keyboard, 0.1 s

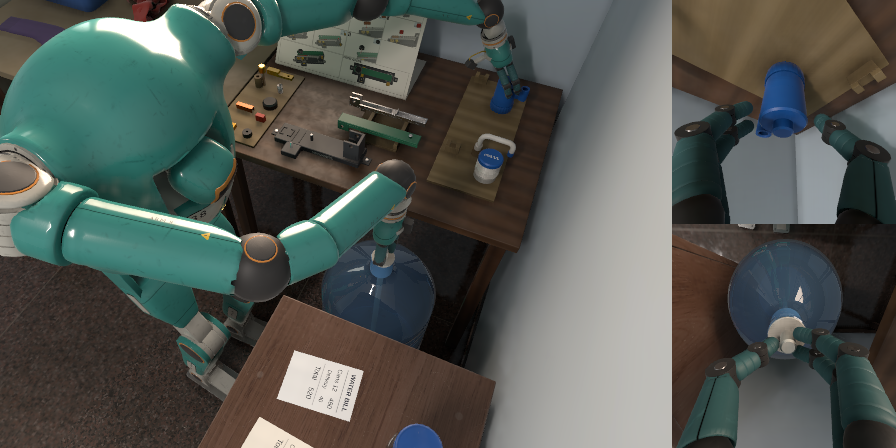R 97 886 554, 0 100 1, 34 -1 94, 14, tips 0 -14 145, 12 18 145, -12 17 146. L 450 866 1077, 44 89 7, -17 1 99, 68, tips 0 43 146, 12 -42 147, -12 -42 146. Base. Camera 963, 0 82 58, 100 0 0

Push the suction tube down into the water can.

R> r10 z22 index 0 -1 1 middle 0 -1 1 L> f2 x1
